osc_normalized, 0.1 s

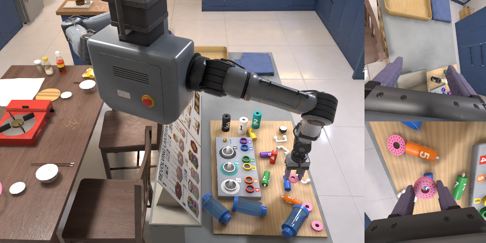R 275 -553 114, -1 -1 -100, -40 92 0, 49. L 614 247 458, 55 -33 -76, 5 -90 43, 94. Base. Camera -821 -551 1304, 68 34 -65, 43 -90 -2

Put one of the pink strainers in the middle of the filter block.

[-0.006, 0.157, 0.035, 0.000, 0.000, 0.000, 0.11, 0.000, 0.000, 0.000, 0.000, 0.000, 0.000, -1.00, 0.000, 0.000, 0.000]
